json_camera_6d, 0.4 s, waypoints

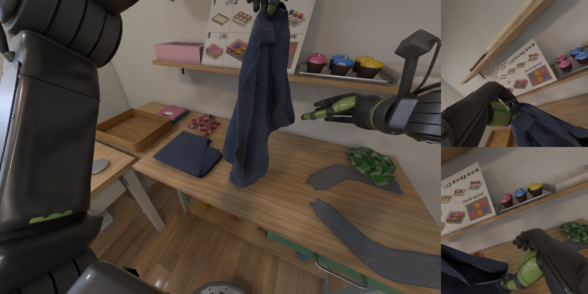R 254 -98 400, -59 1 81, 72 -46 52, 71, tips 15 3 125, 21 90 126, 4 89 125, -12 90 122, -27 91 108. L 99 -268 283, 2 41 91, -4 91 -41, 0, tips 14 -47 123, 21 -63 125, 4 -62 125, -13 -57 122, -28 -59 110. Base. Head 20 40. Camera 1408, 0 -76 -65
{"right": {"position": [0.254, -0.098, 0.400], "rotation": [-0.373, -0.889, -0.266, 0.717, -0.458, 0.525], "gripper": 0.071, "thumb": [0.015, 0.003, 0.125], "index": [0.021, 0.090, 0.126], "middle": [0.004, 0.089, 0.125], "ring": [-0.012, 0.090, 0.122], "little": [-0.027, 0.091, 0.108]}, "left": {"position": [0.099, -0.268, 0.283], "rotation": [0.999, 0.029, -0.034, -0.040, 0.911, -0.410], "gripper": 0.000, "thumb": [0.014, -0.047, 0.123], "index": [0.021, -0.063, 0.125], "middle": [0.004, -0.062, 0.125], "ring": [-0.013, -0.057, 0.122], "little": [-0.028, -0.059, 0.110]}, "base": [0.000, 0.000, 0.000], "head": [0.351, 0.700]}

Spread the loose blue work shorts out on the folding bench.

{"right": {"position": [0.236, -0.091, 0.417], "rotation": [-0.372, -0.889, -0.266, 0.718, -0.457, 0.525], "gripper": 0.061, "thumb": [0.015, 0.008, 0.125], "index": [0.021, 0.087, 0.126], "middle": [0.004, 0.088, 0.125], "ring": [-0.012, 0.089, 0.122], "little": [-0.027, 0.090, 0.109]}, "left": {"position": [0.098, -0.268, 0.283], "rotation": [0.999, 0.028, -0.036, -0.041, 0.908, -0.416], "gripper": 0.000, "thumb": [0.019, -0.075, 0.107], "index": [0.020, -0.045, 0.119], "middle": [0.005, -0.054, 0.122], "ring": [-0.013, -0.058, 0.122], "little": [-0.028, -0.060, 0.110]}, "base": [0.000, 0.000, 0.000], "head": [0.341, 0.702]}
